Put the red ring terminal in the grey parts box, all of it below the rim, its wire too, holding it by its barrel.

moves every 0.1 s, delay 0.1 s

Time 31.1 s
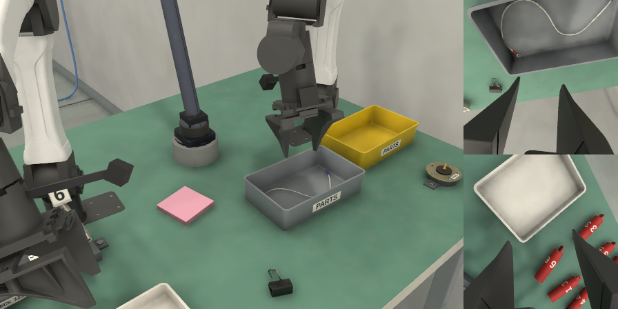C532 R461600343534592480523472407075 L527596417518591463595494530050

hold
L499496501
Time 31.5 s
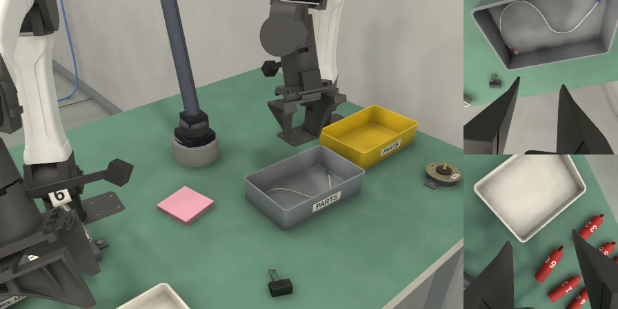C532 R461600343534592480523472407075 L527592419518591463595494530050

hold
hold
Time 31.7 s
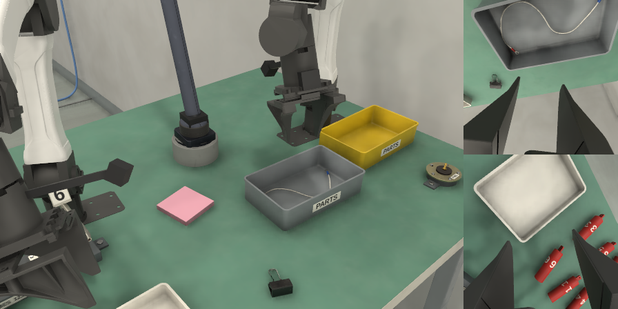C532 R461600343534592480523472407075 L527592419518591463595494530050

hold
hold
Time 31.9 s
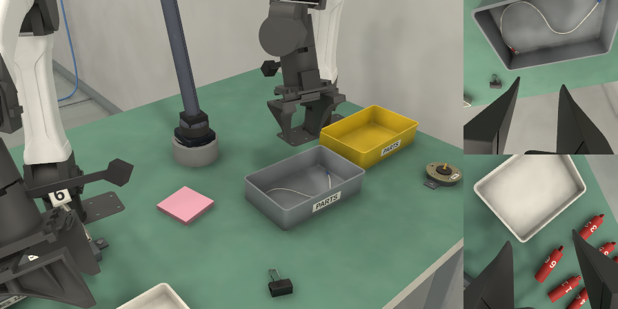C532 R461600343534592480523472407075 L527592419518591463595494530050

hold
hold
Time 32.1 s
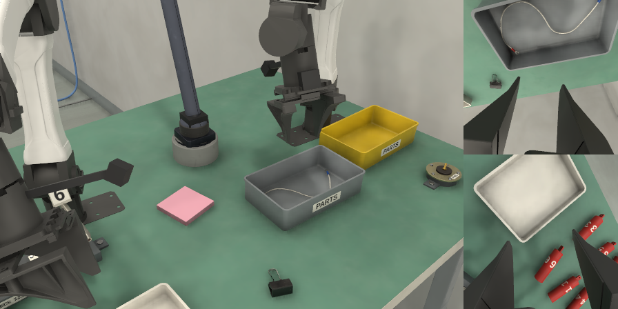C532 R461600343534592480523472407075 L527592419518591463595494530050

hold
hold
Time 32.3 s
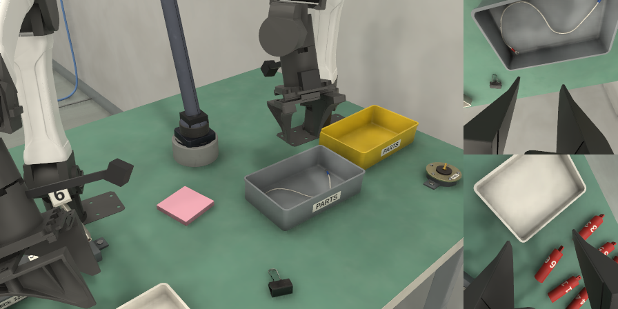C532 R461600343534592480523472407075 L527592419518591463595494530050

done
